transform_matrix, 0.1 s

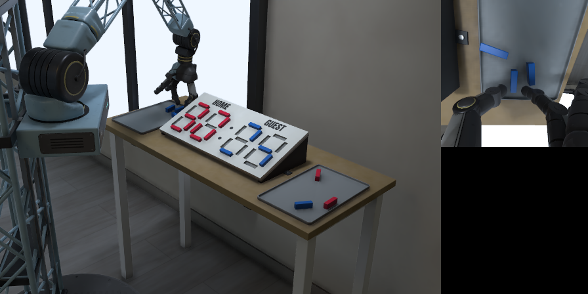R 429 671 45, -7 8 -99, -66 74 11, 28, tips 0 -27 176, 30 123 159, 0 24 178, -30 121 160. Base. Camera 331 -1405 822, 11 90 -43, 99 -12 1
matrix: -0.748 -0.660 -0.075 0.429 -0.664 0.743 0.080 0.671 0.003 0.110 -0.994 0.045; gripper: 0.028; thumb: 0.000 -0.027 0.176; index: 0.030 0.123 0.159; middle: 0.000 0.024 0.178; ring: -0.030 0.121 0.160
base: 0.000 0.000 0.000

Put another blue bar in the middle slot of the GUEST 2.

matrix: -0.748 -0.661 -0.065 0.429 -0.664 0.745 0.069 0.671 0.003 0.095 -0.996 0.033; gripper: 0.019; thumb: 0.000 -0.022 0.176; index: 0.030 0.125 0.157; middle: 0.000 0.018 0.178; ring: -0.030 0.125 0.157
